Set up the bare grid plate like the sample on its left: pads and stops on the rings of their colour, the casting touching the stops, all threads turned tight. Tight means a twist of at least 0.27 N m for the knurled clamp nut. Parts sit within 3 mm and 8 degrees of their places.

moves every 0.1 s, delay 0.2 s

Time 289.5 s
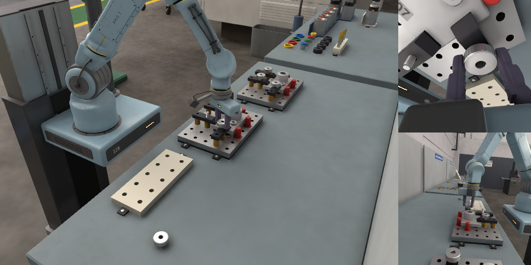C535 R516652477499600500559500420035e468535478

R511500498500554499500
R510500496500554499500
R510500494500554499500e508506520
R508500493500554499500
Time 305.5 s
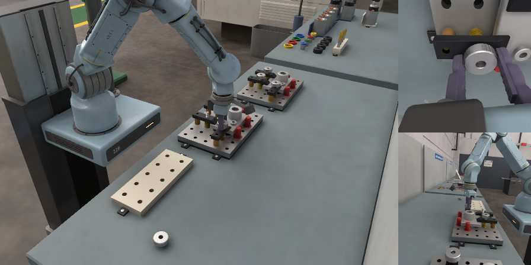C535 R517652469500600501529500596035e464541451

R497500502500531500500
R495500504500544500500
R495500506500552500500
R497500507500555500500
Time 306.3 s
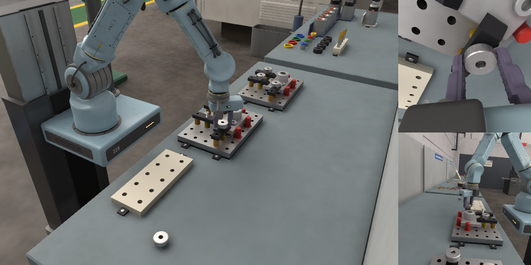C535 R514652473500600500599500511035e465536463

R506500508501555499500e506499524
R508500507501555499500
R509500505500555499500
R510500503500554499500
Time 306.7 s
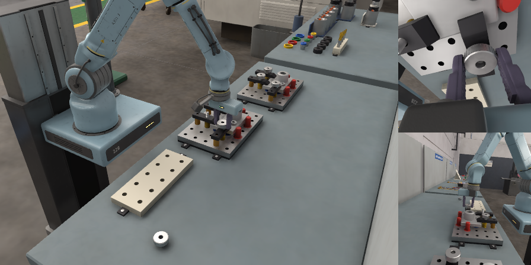C535 R515653477500600500574500433035e467535474

R511500502500554499500
R511500500500555499500
R511500498501555499500
R510500496501555499500
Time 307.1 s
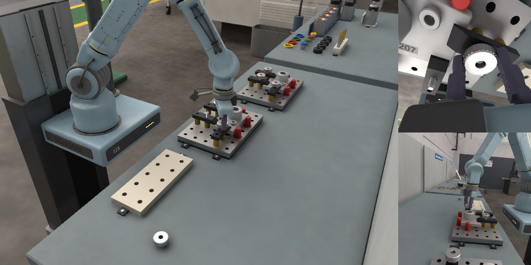C535 R518653478500600500500500400035e470535483

R509500494500555499500
R508500493500555499500
R506500492501555499500
R505500491501554499500
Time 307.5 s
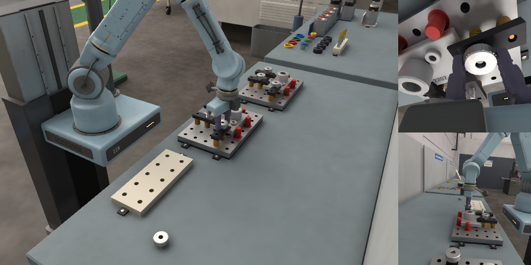C535 R521653477500600499433499426035e473537491

R503500490501555499500
R501500490500555499500
R499500491500555500500
R497500491500555500500
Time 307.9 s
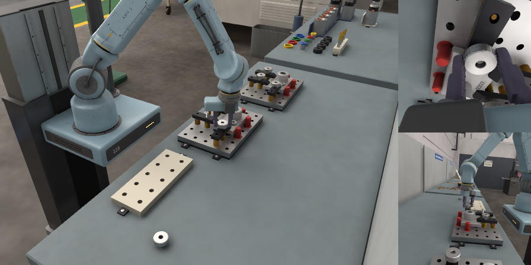C535 R523653473500600500401500511035e475540498

R495501493500555500500
R494501494501555500500
R493501496501555500500e506512524
R492501498501555500500
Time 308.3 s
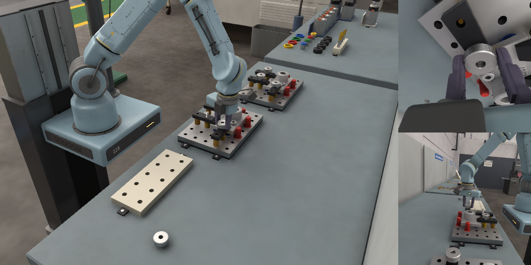C535 R521653470500600500441500581035e477543506

R492501500500556501500
R492501501500555501500
R494501503500549500500
R495501503500539500500
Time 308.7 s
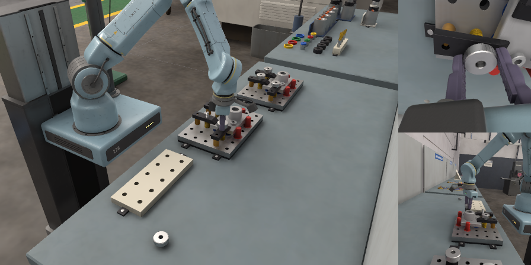C535 R517653469500600500522500598035e479549517

R497501502500526500500
R499501501500512500500
hold
hold
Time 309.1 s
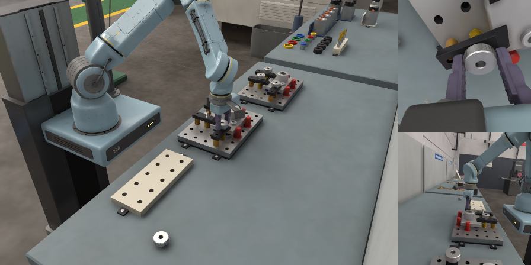C535 R516653470500600500565500576035e481554526

R501501500500500500513
hold
hold
hold
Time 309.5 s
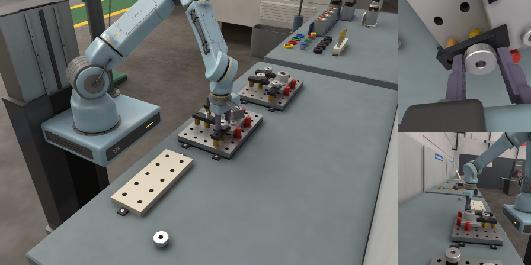C535 R515653470500600500567500574040e481555527

R500500499500494500500
R500500495500483500500
R502500492500470500500
R507500494500457500500
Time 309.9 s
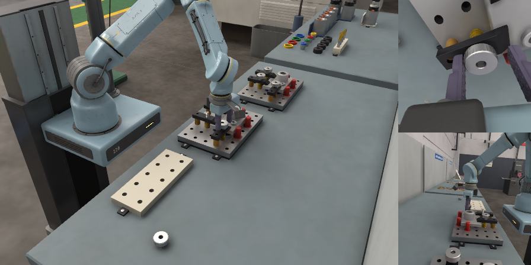C535 R516653470500600500562500579048e481554526

R510500497500448500500
R511500499500445500500
R511500501500445500500
R510500504500445500500
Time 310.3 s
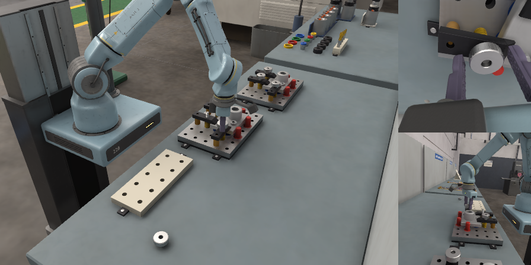C535 R519653468500600500499500600048e480549516

R510499506500445500500
R508499508500445500500
R506500509500445500500
R504500510500445500500
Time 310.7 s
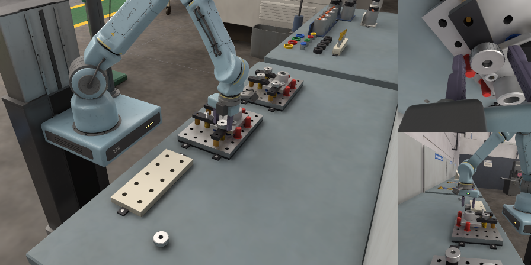C535 R523653469500600500432500573048e478544506

R502500511500445500500
R500500512500445500500
R498500511500446500500
R495500510500445500500
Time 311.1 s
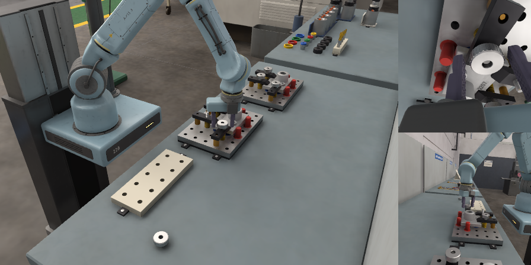C535 R524653474500600500401500488048e476541498

R493500509500446500500
R491500507500446499500
R490500505499445500500
R490500503499446500500
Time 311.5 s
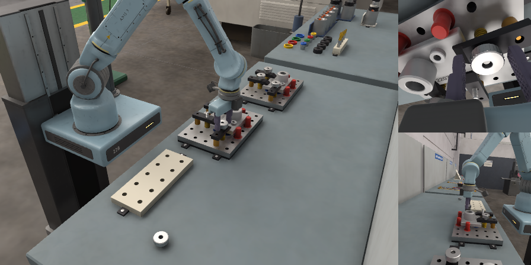C535 R522653478500600500443500418048e473538491

R489500501500446500500
R488500498500445500500
R489500496500445500500
R491500494500445500500
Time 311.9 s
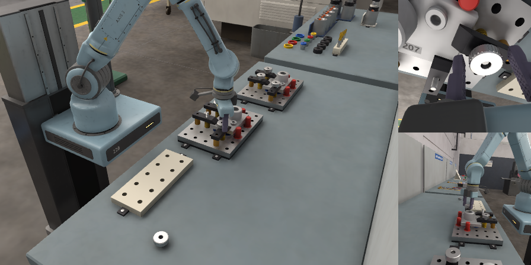C535 R517653479500600500523500403048e470536483

R492500492500446500500
R494500491500446500500
R496500490499445500500
R498500489500445499500
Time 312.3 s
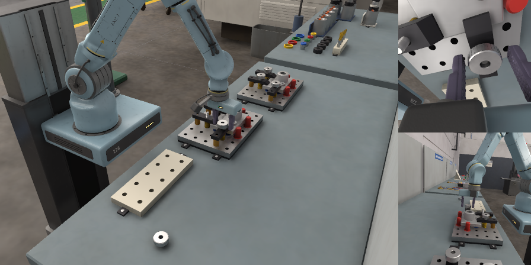C535 R513653476499600500588501452048e467535473

R500500489500446500500
R502501488500445500500e497506478
R505501490500445500500
R507500491500445500500
